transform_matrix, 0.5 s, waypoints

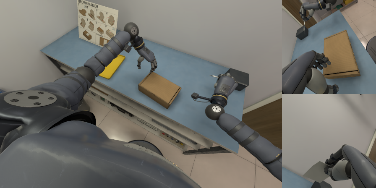R 631 -194 982, 86 -8 -50, 50 -5 86, 0, tips 15 42 124, 22 51 126, 4 54 125, -12 46 121, -28 49 109. L 543 211 946, -10 7 -99, -15 98 9, 60, tips 15 -9 124, 21 -84 125, 4 -84 125, -12 -85 122, -27 -87 109. Base. Head 26 60. Camera 110 29 1451, 45 22 -87, 44 -90 0
right matrix: 0.090 0.501 0.861 0.631 0.996 -0.047 -0.077 -0.194 0.002 0.864 -0.503 0.982; gripper: 0.000; thumb: 0.015 0.042 0.124; index: 0.022 0.051 0.126; middle: 0.004 0.054 0.125; ring: -0.012 0.046 0.121; little: -0.028 0.049 0.109
left matrix: -0.984 -0.153 -0.095 0.543 -0.161 0.984 0.074 0.211 0.082 0.088 -0.993 0.946; gripper: 0.060; thumb: 0.015 -0.009 0.124; index: 0.021 -0.084 0.125; middle: 0.004 -0.084 0.125; ring: -0.012 -0.085 0.122; little: -0.027 -0.087 0.109
base: 0.000 0.000 0.000
head: 0.455 1.047

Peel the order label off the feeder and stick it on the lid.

right matrix: 0.134 0.493 0.860 0.579 0.991 -0.064 -0.118 -0.080 -0.003 0.868 -0.497 0.981; thumb: 0.018 0.056 0.119; index: 0.020 0.041 0.121; middle: 0.004 0.047 0.122; ring: -0.012 0.047 0.121; little: -0.028 0.050 0.109
left matrix: -0.984 -0.154 -0.096 0.543 -0.161 0.984 0.074 0.211 0.083 0.088 -0.993 0.946; little: -0.027 -0.086 0.109
